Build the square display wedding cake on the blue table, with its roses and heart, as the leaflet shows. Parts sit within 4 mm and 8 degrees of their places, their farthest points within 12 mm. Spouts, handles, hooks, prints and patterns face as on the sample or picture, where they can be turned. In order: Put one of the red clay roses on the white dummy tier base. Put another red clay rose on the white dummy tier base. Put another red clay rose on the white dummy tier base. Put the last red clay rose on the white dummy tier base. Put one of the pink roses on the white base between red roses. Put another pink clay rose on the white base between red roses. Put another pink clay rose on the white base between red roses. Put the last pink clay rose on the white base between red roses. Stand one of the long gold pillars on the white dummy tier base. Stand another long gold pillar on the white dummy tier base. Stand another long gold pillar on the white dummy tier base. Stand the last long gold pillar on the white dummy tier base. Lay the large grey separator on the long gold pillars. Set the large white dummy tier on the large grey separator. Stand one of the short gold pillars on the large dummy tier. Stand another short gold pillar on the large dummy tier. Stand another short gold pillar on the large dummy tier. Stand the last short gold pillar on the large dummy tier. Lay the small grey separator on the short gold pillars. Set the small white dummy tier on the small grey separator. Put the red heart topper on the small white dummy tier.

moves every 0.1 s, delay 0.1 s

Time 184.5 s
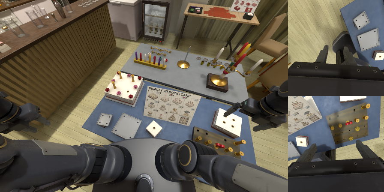C556 R606615293500600500584500445110e569536226 L387615287500600500580499560042e448528250 E499556

B498499559
B498499553
B498500547
B498500539
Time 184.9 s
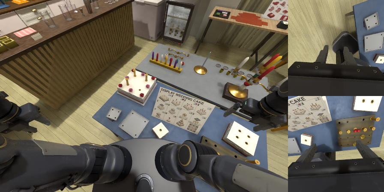C556 R606615293500600500584500445110e569536226 L387615287500600500580499560042e448528249 E499556

B499500532
B499500526
B500500518
B500500511
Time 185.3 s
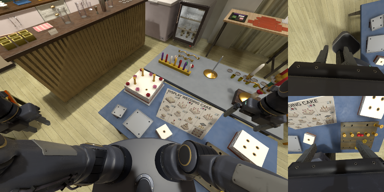C556 R606615293500600500584500445110e569536227 L387615287500600500580499560042e448528249 E499556

hold
hold
hold
R504505494
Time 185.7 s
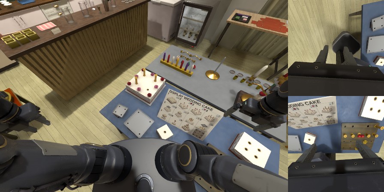C556 R606615293500600500584500445110e570536227 L387615287500600500580500560042e448528248 E499556

R510512487500502500500
R517520479500507500500
R523527472500513500500
R526532469500516500500
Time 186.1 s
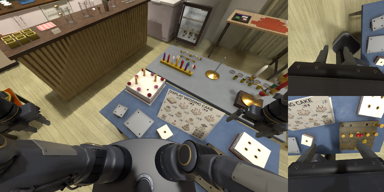C556 R611621287500600500580500440110e569536227 L387615287500600500580500560042e448528248 E499556

R530534467500518500460
R530534468500519500460
R531535468500519499460
R531534469500518499500
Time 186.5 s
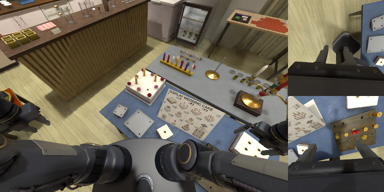C556 R623635274499600501562501421110e569534235 L387615287500600500580499560042e448528248 E499556

R530532471500518500460
R530528474499517500460
R530527475499516499466e534518583
R530528476499515498500e540528558
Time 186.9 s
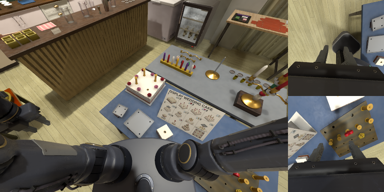C556 R636648262499600500541500409070e579534262 L387615287500600500580499560042e448528248 E499556

R532532473500517499500e547535536
R534533473501518499500e549539521
R536535472501519500500e549542511
R536534474500519500500
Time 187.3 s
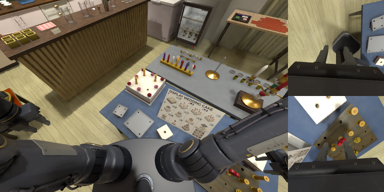C556 R649661251500600500517500401042e597547280 L387615287500600500580499560042e448528248 E499556

R536533476500519499500
R534531478500517499500
R530527480500515499500
R526522484500511499500
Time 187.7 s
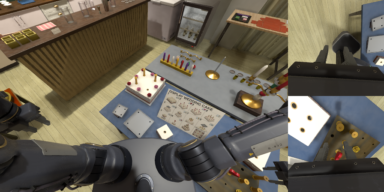C556 R664675241499600500492500400042e615566281 L387615287500600500580500560042e448528248 E499556

R518515490
R511509494
R504503498
hold
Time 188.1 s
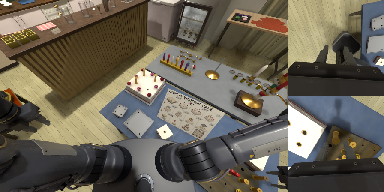C556 R671681237500600500485500401042e622576278 L387615287500600500580500560042e448528248 E499556

R499499500500500500500
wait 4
R499498500
R498498500
hold
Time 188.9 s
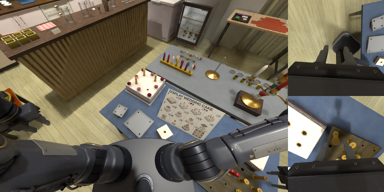C556 R671681237500600500485500401042e622577278 L387615287500600500580500560042e448528248 E499556

R499499500
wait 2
R499505500
R499512500
R499516500
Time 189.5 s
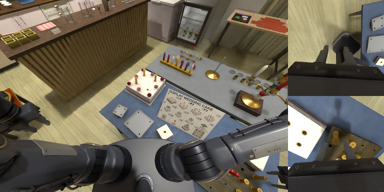C556 R671682237500600500485500401042e622577278 L387615287500600500580500560042e448528248 E499556

R499515499
R499514499
R499513499
R499512500
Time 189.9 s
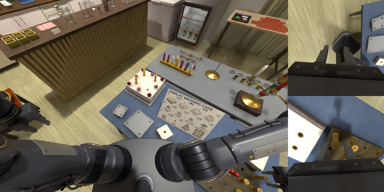C556 R671688237500600500485500401042e624581277 L387615287500600500580500560042e448528248 E499556

R499512500
R499512500
R500511500
R500507500
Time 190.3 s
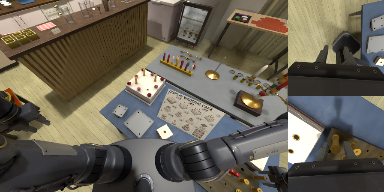C556 R671694237500600500485500401042e625585276 L387615287500600500580500560042e448528248 E499556

hold
hold
R499499500500500500480
hold
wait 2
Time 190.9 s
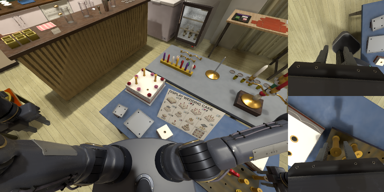C556 R671696237500600500485500401042e626586276 L387615287500600500580500560042e448528248 E499556

hold
hold
hold
R499499499500500499495
hold
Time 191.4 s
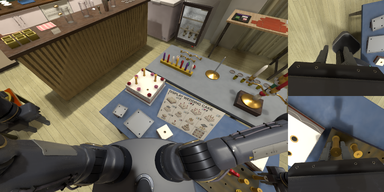C556 R671696237500600500485500401025e626586276 L387615287500600500580500560042e448528248 E499556

hold
hold
R499496500e500501503
R499491500
R499483500
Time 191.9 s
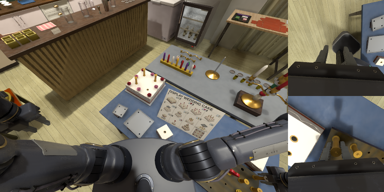C556 R671696237500600500485500401025e626586277 L387615287500600500580500560042e448528248 E499556

R498477501
R490475508
R481475517
R471473529500496501500
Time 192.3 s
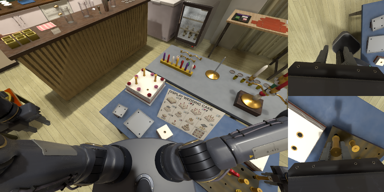C556 R669688239501600500485500401025e623580278 L387615287500600500580500560042e448528248 E499556

R463473536500491501500
R457473540500486500500
R454474543500484500500
R454476544500483501500
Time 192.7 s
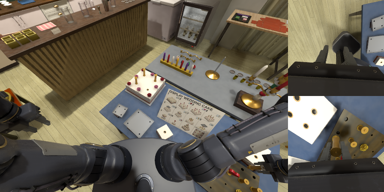C556 R655677252501600500496500400025e610563285 L387615287500600500580500560042e448528248 E499556

R454477544500482501500e455463504
R455477542500482501500e455465499
R455477542500483500500e455467492
R455477543501483500500e457469480
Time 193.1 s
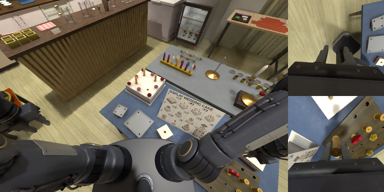C556 R637667270500600500521500402025e592546286 L387615287500600500580500560042e448528248 E499556

R456477543501483501500e465472464
R456477543500484501500e477478450
R455476544500483501500e488485443
R455477543500483500500
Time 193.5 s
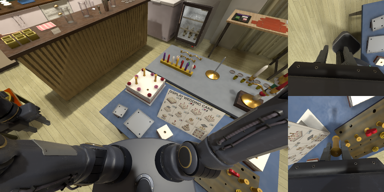C556 R619658288500600500543500410025e577535272 L387615287500600500580500560042e448528248 E499556

R455476544500482500500
R456477543500483500500
R456476544500483500500
R455476543500483500500
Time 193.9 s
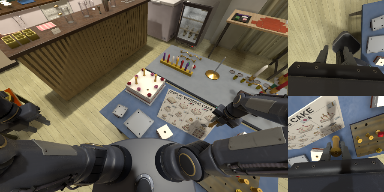C556 R600648306500600500564500423025e578533257 L387615287500600500580500560042e448528248 E499556

R454476544500483501500
R455477543500483501500
R455478543500482501500
R454478544501482500500
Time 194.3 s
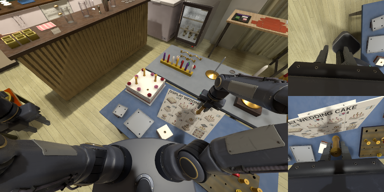C556 R582639324500600500581500441025e575532263 L387615287500600500580500560042e448528248 E499556

R454479544501483500500
R454482544500483501500
R453486545500482501500
R454492545500482500500
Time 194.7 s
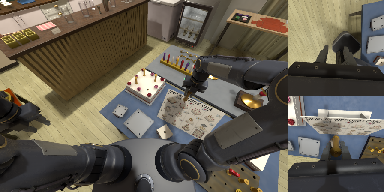C556 R562630343500600500593500464025e566532276 L387615287500600500580500560042e448528248 E499556

R454497545501482500500
R454503545501482501500
R453509545501482501500
R457520541501483500500
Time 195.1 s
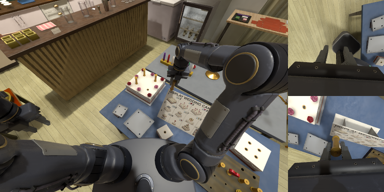C556 R543629362500600500599500489025e554536292 L387615287500600500580500560042e449528248 E499556

R460531539501484500500
R463539537501485500500
R465543535501486500500
R467543533501487500500
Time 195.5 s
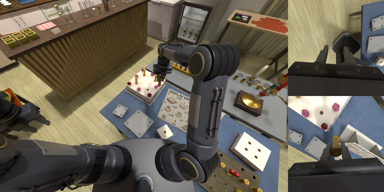C556 R525640378500600500599500512025e542547310 L387615287500600500580500560042e449528248 E499556

R469542532501489501500
R474536528501493501500
R479530522
R484522516
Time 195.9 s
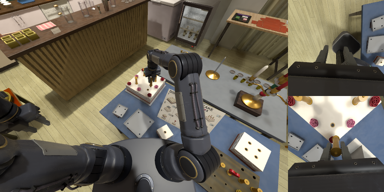C556 R512657391500600499596501528025e533564324 L387615287500600500580500560042e449528247 E499556

R490514511
R496506505
hold
hold
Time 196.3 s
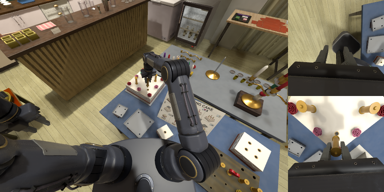C556 R507664397500600500596500528025e530573329 L387615287500600500580500560042e449528247 E499556

hold
R501499500
R502501500
R503506500
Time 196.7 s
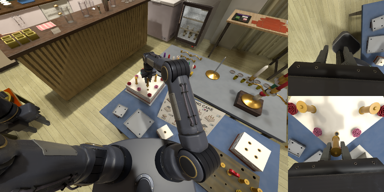C556 R507664397500600500596500528025e530573329 L387615287500600500580500560042e449528248 E499556

R504513500
R503522500
R501524499
R500518499
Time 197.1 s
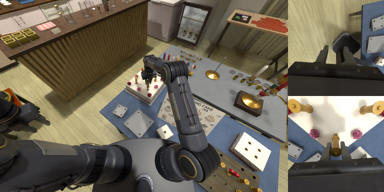C556 R508671397500600500596500528025e530576330 L387615287500600500580500560042e449528248 E499556

R501511499
R501509500
R500510500500500500500
R500512500
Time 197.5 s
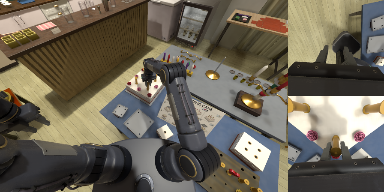C556 R507676397500600500596500528025e529579332 L387615287500600500580500560042e449528248 E499556

R501511500
R501509500
R501507500
hold
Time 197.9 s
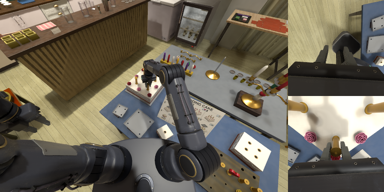C556 R508680397500600499596500528025e529582333 L387615287500600500580500560042e449528248 E499556

hold
R500501500
R500499499501500500517
hold
hold
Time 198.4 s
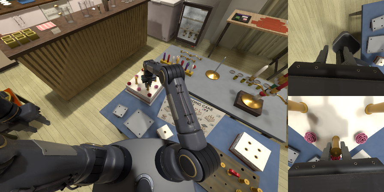C556 R508680397500600499596500528025e529582333 L387615287500600500580500560042e449528248 E499556

hold
R501498500
hold
R501497499 L501500500
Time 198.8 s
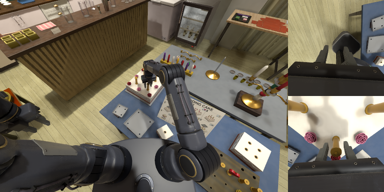C556 R507680397500600500596500528042e529582333 L387615287500600500580500560042e449528248 E499556

R501491499 L504506505
R500482499 L508514510500501500500
R500474499 L513521516500507500500
R501472497500499500500 L515524520500514500500
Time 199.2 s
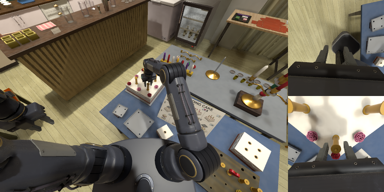C556 R507675397500600500596500528042e529579332 L389619290500600500581500559042e447528248 E499556

R503479490500496500500 L517527522500519500500
R504491481499493500500 L518528522500521500500
R504500476500491500500 L518527520501521500500
R504502476500489500500 L518526519501520500500
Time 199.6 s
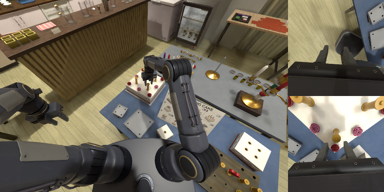C556 R508668393500600500594500534042e531572328 L395630299501600499593500536042e438529248 E499556

R504504475500487500500 L519526519500520500500
R504505476500486500500 L520525518500520500525
R504508475500485500500 L520526517500521500500
R504509475499485500525 L520525516501521500500
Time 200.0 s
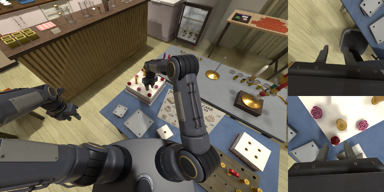C556 R510670383500600500586500551042e533565325 L403641307501600499600499507042e425531251 E499556

R504511475499485500500 L521526515501521500500
R504512475500485500500 L522525514500520500500
R505513474500485500500 L522525513500520500500
R505513475500485499500 L522524513500520500500e466523525
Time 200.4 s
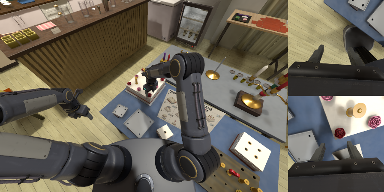C556 R511675373500600500573500569066e536562323 L411652314500600499597499477067e410537258 E499556

R505514475500485499500 L523524511500520500500e469524528
R504514475500485500500 L523525511500520500500
R504514475499485500500 L524525510500521500500
R505514476499486500500 L524525509500520501500
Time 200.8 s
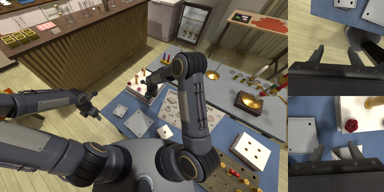C556 R513682363501600500556500583067e537560322 L421663319500600499587499450067e397547269 E499556

R505515476500486500500 L524524507501520501500
R505515475500485500500 L525525506501520500500
R504515475500485500500 L526525505500521500500
R504514475500486500500 L526525505500520500500
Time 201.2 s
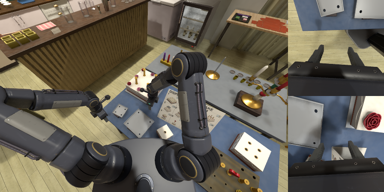C556 R514688353501600500537500593067e537561322 L430674322499600499568500427067e392557284 E499556

R504515475500486500500 L526525505500520500500e500530537
R505515475500485500500 L526526504500520500500
R505515475500485500500 L527527503500521500500
R504515476500486500500 L528526502500521500500
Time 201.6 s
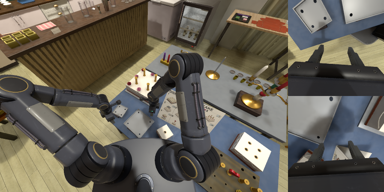C556 R516694343501600500517500599067e535562323 L441685324499600499544499410067e393568299 E499556

R503514477500487500500 L529527500500521500500
R504513479500488500500 L528527499501520500500
R504511482500490500500 L527526499501517500500e517531529
R503510483500492500500 L525524499500513500500e518530526
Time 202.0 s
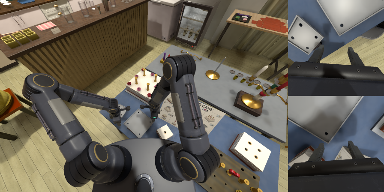C556 R517700334501600500499500600067e530564323 L452696325499600499516500401067e398580314 E499556

R502508486 L520518498500507500500e514523519
R502506488500498499500 L514513498
R502503494 L507506498
hold
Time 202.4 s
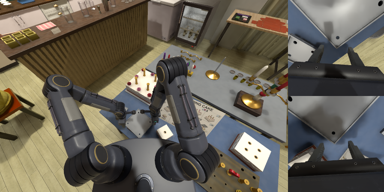C556 R518704329502600500493500600067e524567323 L460704324499600499507499400067e404590322 E499556

hold
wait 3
R501500498 L501499499
hold
hold
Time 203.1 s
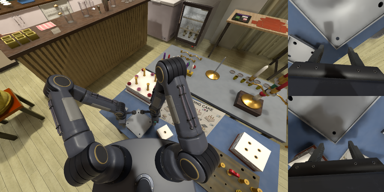C556 R518704328502600500493500600067e523567323 L460704324499600499507499400067e405591323 E499556

hold
R500505496500501501500 L500505498500501501500
R499510493 L499511496500502501500
R499513493500501500500 L499513497
R500512497 L500512498
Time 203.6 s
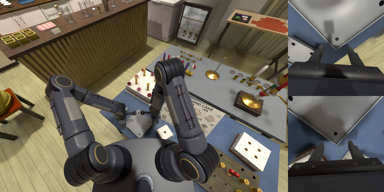C556 R518706327501600500494500600067e521569323 L460706324498600499506499400067e405593324 E499556

R501512499 L500511499
R501511499 L501511499
R500511499 L501510500
R500509500 L500509499
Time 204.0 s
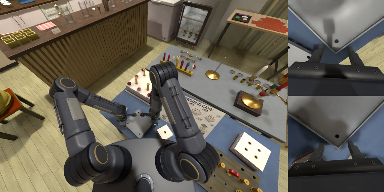C556 R518711326502600500494500600067e517574325 L460711324498600499506499400067e406597325 E499556

R500506499 L500505499
hold
hold
R501499500500500500497 L501499499501500500497
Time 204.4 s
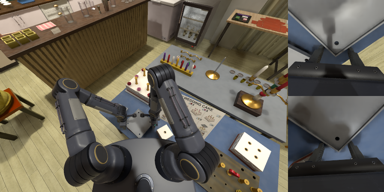C556 R518714326502600500494500600067e516577326 L460714324498600499506499400067e406599326 E499556

L501500499
hold
R500500499500500500497
L500499500500500500497
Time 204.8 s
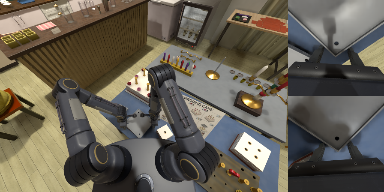C556 R518714327502600500494500600064e516577326 L460714324498600500506500400064e406600326 E499556

R500500499500500501497
L501499499500500500497
R501500499500500500497 L501500499
L501500499500500500497
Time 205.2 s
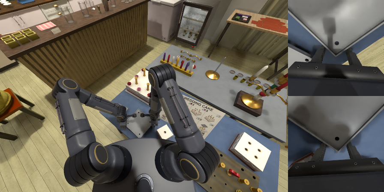C556 R518714327501600500494500600058e517577326 L460714324498600500506500400058e406599326 E499556

R501499499500500500497
L500499499500500500497
R500499499501500500497
R500500499 L500499499500500500497
